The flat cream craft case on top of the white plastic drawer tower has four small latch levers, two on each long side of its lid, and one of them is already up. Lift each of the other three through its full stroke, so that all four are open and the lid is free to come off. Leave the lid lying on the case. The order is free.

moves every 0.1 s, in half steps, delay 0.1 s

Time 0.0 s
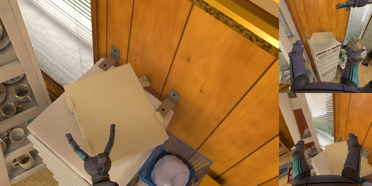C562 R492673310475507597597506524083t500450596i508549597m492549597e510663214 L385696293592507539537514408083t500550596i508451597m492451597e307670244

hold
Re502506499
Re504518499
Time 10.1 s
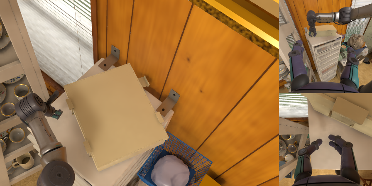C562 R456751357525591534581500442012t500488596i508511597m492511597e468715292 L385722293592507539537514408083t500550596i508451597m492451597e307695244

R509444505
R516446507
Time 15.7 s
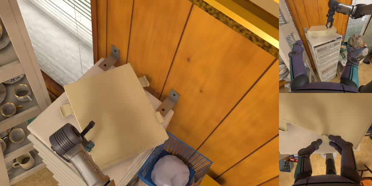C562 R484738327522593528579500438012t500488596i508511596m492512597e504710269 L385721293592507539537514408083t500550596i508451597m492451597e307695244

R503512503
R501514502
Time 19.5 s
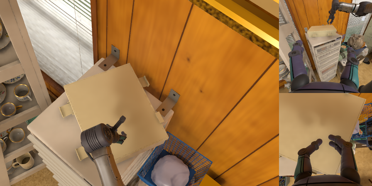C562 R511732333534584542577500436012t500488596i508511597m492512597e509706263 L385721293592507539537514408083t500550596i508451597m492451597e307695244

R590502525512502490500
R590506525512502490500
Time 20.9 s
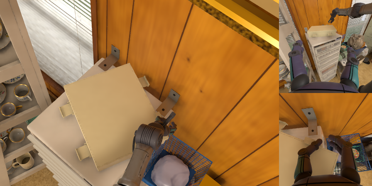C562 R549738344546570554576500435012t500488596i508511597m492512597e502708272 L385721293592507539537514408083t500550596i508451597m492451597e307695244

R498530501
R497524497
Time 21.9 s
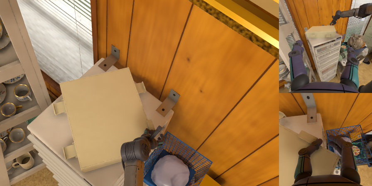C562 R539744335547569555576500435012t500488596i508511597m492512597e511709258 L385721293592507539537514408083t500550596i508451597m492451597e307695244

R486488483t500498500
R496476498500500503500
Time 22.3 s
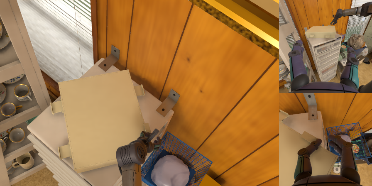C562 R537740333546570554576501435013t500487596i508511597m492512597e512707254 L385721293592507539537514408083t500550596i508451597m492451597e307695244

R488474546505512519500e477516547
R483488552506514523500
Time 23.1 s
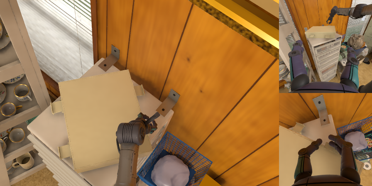C562 R533737345539574554567517428012t500488596i508511597m492512597e505710268 L385721293592507539537514408083t500550596i508451597m492451597e307695244

R499500498
R497504497
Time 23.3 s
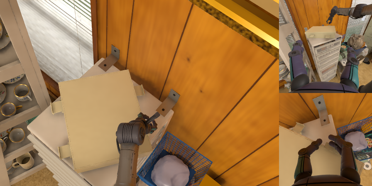C562 R533737345539574554567517428012t500488596i508511597m492512597e505710268 L385721293592507539537514408083t500550596i508451597m492451597e307695244

R496506495
R493506495
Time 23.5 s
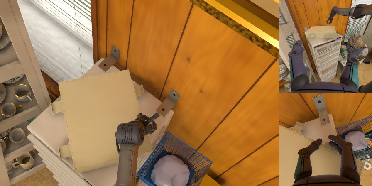C562 R533737345539574554567517428012t500488596i508511597m492512597e505710267 L385721293592507539537514408083t500550596i508451597m492451597e307695244

R493508495500498500500
R495510497
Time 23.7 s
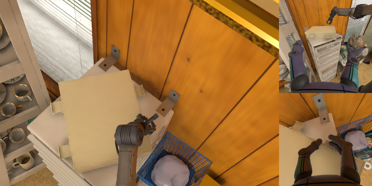C562 R532738344539574554567517428012t500488596i508511597m492512597e506710266 L385721293592507539537514408083t500550596i508451597m492451597e307695244

R499510498
R500510500
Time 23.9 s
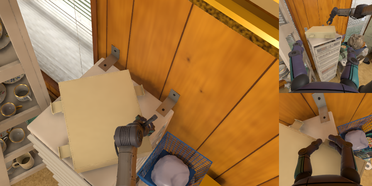C562 R532739344539574554567517428012t500488596i508511597m492512597e506710266 L385721293592507539537514408083t500550596i508451597m492451597e307695244

R500510500
R500500500
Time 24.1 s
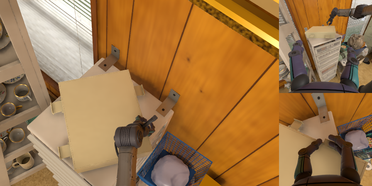C562 R532740344539574554567517428012t500488596i508511597m492511596e506710266 L385721293592507539537514408083t500550596i508451597m492451597e307695244

hold
hold
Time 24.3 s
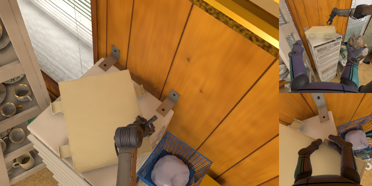C562 R532740344539574554567517428012t500488596i508511597m492510596e506710266 L385722293592507539537514408083t500550596i508451597m492451597e307695244

hold
Rm500502502
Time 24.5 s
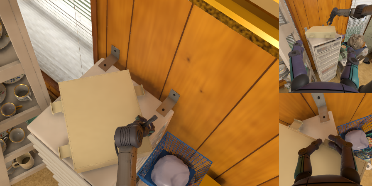C562 R532740344539574554567517428012t500488596i508511597m492510596e506710266 L385722293592507539537514408083t500550596i508451597m492451597e307695244

hold
hold
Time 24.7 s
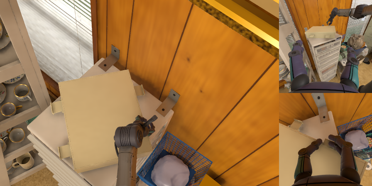C562 R532740344539574554567517428012t500488596i508511597m492510596e506710266 L385721293592507539537514408083t500550596i508451597m492451597e307695244

R500506500
R500514500m500503501
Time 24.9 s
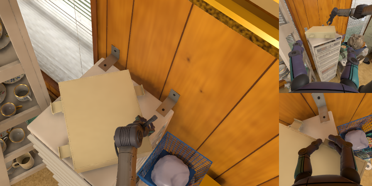C562 R532740344539574554567517428012t500488596i508511597m492510597e506710266 L385721293592507539537514408083t500550596i508451597m492451597e307695244

R501516502
R503516503
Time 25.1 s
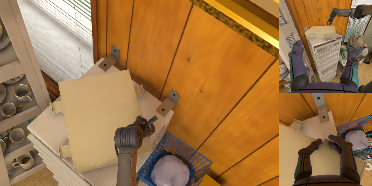C562 R532740344539574555567517428011t500488596i508511597m492508596e506710266 L385721293592507539537514408083t500550596i508451597m492451597e307695244

R504514505m500506503
R505512506m500508504
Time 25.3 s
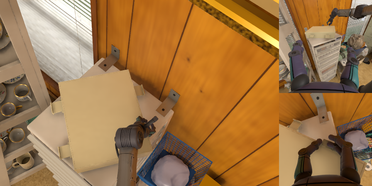C562 R532740343539574555567517428010t500488596i508511597m492507595e506711266 L385721293592507539537514408083t500550596i508451597m492451597e307695244

R508512506m500509504
R509510508m500511505
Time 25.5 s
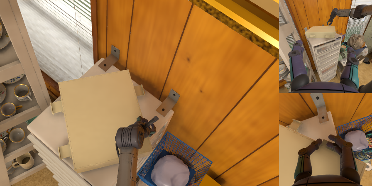C562 R533740344539574554567517428009t500488596i508511597m492506594e506711266 L385721293592507539537514408083t500550596i508451597m492451597e307695244

R511508507m500513505
R513508507m500514506
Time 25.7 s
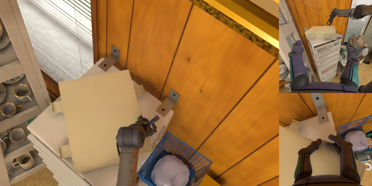C562 R533741344539574554567517428009t500488596i508511597m492505594e506711267 L385721293592507539537514408083t500550596i508451597m492451597e307695244

R518508506m500516506
R518508506m500516506
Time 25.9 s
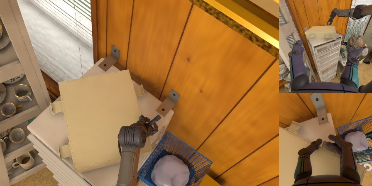C562 R535741345539574555568517428010t500488596i508511597m492507595e505711267 L385721293592507539537514408083t500550596i508451597m492451597e307695244

R510498502m500514504
R499484498m500507501
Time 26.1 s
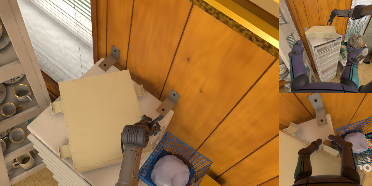C562 R537742346539575554567517428016t500488596i508511597m492519600e504711269 L385722294592507539537514408083t500550596i508451597m492451597e307695244

R485484494m500494498
R474490493m500490497
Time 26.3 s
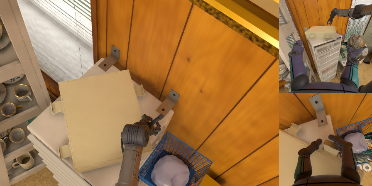C562 R536740345539574554567517428017t500488596i508511597m492522600e505710269 L385721293592507539537514408083t500550596i508451597m492451597e307695244

R479496494m500491497
R492498496
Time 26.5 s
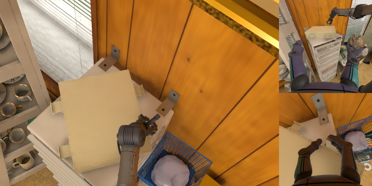C562 R533739344539574554567517428014t500488596i508511597m492515598e506710267 L385721293592507539537514408083t500550596i508451597m492451597e307695244

Rm500498499
hold
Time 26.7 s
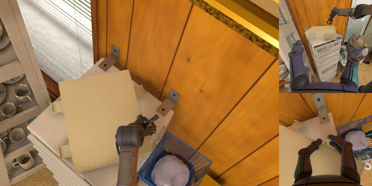C562 R533739344539574554567517428013t500488596i508511597m492512597e506710266 L385721293592507539537514408083t500550596i508451597m492451597e307695244

hold
R497502500
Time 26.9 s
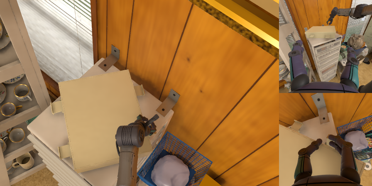C562 R533739344539574554567517428012t500488596i508511597m492512597e506710266 L385721293592507539537514408083t500550596i508451597m492451597e307695244

R494506499501502502500
R496510498
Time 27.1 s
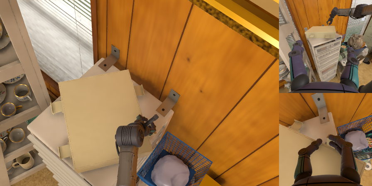C562 R532739344539574554567517428012t500488596i508511597m492512597e506710266 L385721293592507539537514408083t500550596i508451597m492451597e307695244

R500510500
R507508502
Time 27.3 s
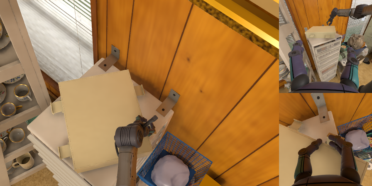C562 R532740344539574554567518428012t500488596i508511597m492512597e506710266 L385721293592507539537514408083t500550596i508451597m492451597e307695244

R514506504
R519508505
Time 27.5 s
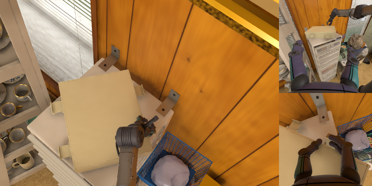C562 R533741344539574554567518428012t500488596i508511597m492512597e506711266 L385721293592507539537514408083t500550596i508451597m492451597e307695244

R519512505
R519518505
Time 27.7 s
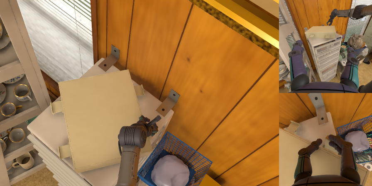C562 R535742345539574554567518428012t500488596i508511597m492511596e505711267 L385721293592507539537514408083t500550596i508451597m492451597e307695244

R519522505
R517526505
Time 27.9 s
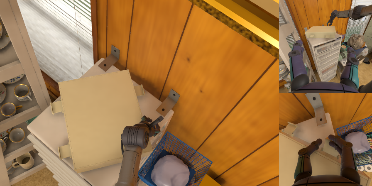C562 R537745346539574554567518428012t500488596i508511597m492511596e504711269 L385721293592507539537514408083t500550596i508451597m492451597e307695244

R513526503
R508518501
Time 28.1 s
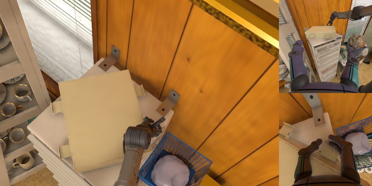C562 R539748346539574554567518428012t500488596i508511597m492511596e503712271 L385721293592507539537514408083t500550596i508451597m492451597e307695244

hold
hold
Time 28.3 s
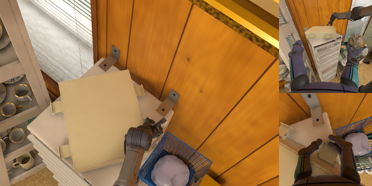C562 R540748346539574554567518428011t500488596i508511597m492509595e502713271 L385721293592507539537514408083t500550596i508451597m492451597e307695244

R498504501500500500500m500503503
Rm500504503
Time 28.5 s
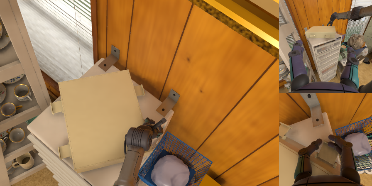C562 R540748346539574554567518428011t500488596i508511597m492509595e502713271 L385721293592507539537514408083t500550596i508451597m492451597e307695244

hold
R500504503m500505503
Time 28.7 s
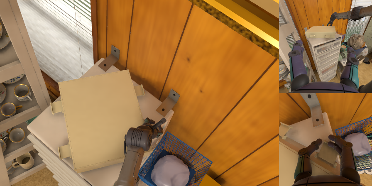C562 R540748346539574555567518428011t500488596i508511597m492509596e502713271 L385721293592507539537514408083t500550596i508451597m492451597e307695244

R498490501
R496472498i500501500m500506503
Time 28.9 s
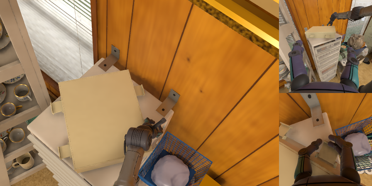C562 R539748346539574554567518428011t500488596i508511597m492510597e502713271 L385721293592507539537514408083t500550596i508451597m492451597e307695244

R488444489497498500500t500496500i500504500m500506500
R479424474493496501500t500493500i500507500m500506499
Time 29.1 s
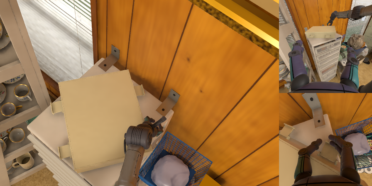C562 R539746346539574554567518428013t500488596i508511597m492513598e503712271 L385722294592507539537514408083t500550596i508451597m492451597e307695244

R469422458490492500500t500490500i500510500m500508499
R460432448487490500500t500489500i500511500m500510499
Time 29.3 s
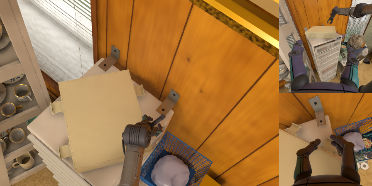C562 R536735342538576553568515429022t500483596i508516597m492517598e506709267 L385721293592507539537514408083t500550596i508451597m492451597e307695244

R452444438486490501500t500489500i500512500m500511499
R449454434484490503500t500488500i500512500m500512500
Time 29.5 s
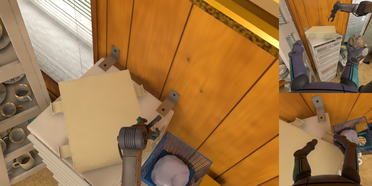C562 R531729336536579550571512431035t500476597i508522597m492523597e509706262 L385721293592507539537514408083t500550596i508451597m492451597e307695244

R448464429481488502500t500488500i500512500m500512500
R446472428481488502500t500488500i500512500m500512500
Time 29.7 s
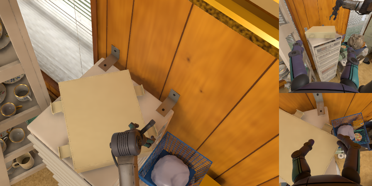C562 R526724328533582547574508433049t500469597i508529597m492530597e512704256 L385721293592507539537514408083t500550596i508451597m492451597e307695244

R451478434484488503500t500489499i500512499m500511499
R459486443486490501500t500489499i500512499m500511499
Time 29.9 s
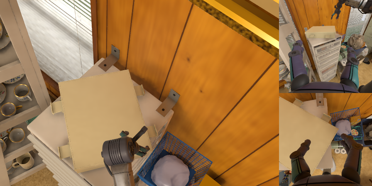C562 R520721321531585542577504436064t500462597i508537597m492537597e513702251 L385721293592507539537514408083t500550596i508451597m492451597e307695244

R472492459490494500500t500491500i500511499m500511499
R483496475493496501500t500493500i500507500m500507500
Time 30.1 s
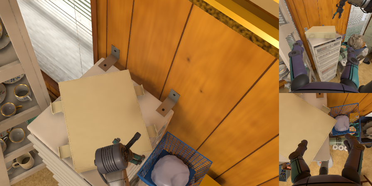C562 R516720315529587539579501439077t500455596i508544597m492544597e514701247 L385721293592507539537514408083t500550596i508451597m492451597e307695244

R491498486
hold
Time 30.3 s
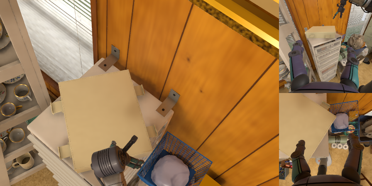C562 R514720313529588538580500440083t500451596i508549596m492549597e514701246 L385721293592507539537514408083t500550596i508451597m492451597e307695244

hold
hold
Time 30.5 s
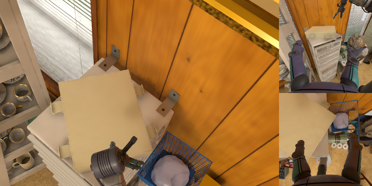C562 R514720312529588538580500439083t500450596i508549597m492549597e515701245 L385721293592507539537514408083t500550596i508451597m492451597e307695244

hold
hold
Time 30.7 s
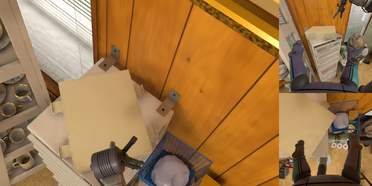C562 R514720312529588538580500439083t500450596i508549597m492549597e515701245 L385721293592507539537514408083t500550596i508451597m492451597e307695244

hold
hold
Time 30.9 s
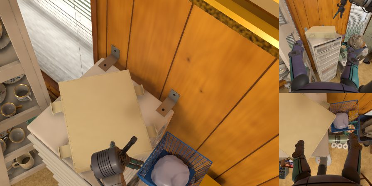C562 R514720312529588538580500439083t500450596i508549597m492549597e515701245 L385721293592507539537514408083t500550596i508451597m492451597e307695244

hold
hold
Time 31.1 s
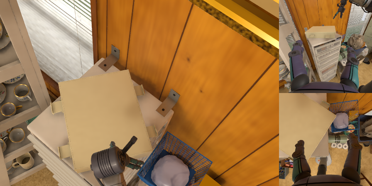C562 R514720312529588538580500439083t500450596i508549597m492549597e515701245 L385721293592507539537514408083t500550596i508451597m492451597e307695244

hold
hold
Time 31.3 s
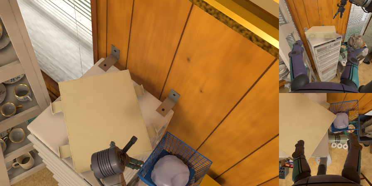C562 R514720312529588538580500439083t500450596i508549597m492549597e515701245 L385721293592507539537514408083t500550596i508451597m492451597e307695244

hold
hold
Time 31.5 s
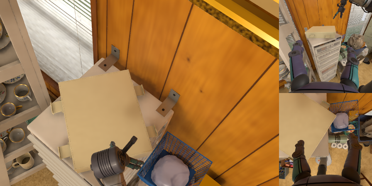C562 R514720312529588538580500439083t500450596i508549597m492549597e515701245 L385721293592507539537514408083t500550596i508451597m492451597e307695244

hold
hold
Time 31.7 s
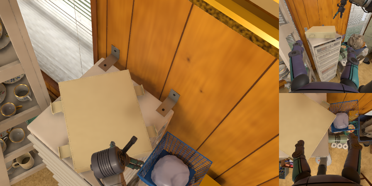C562 R514720312529588538580500439083t500450596i508549597m492549597e515701245 L385721293592507539537514408083t500550596i508451597m492451597e307695244

done
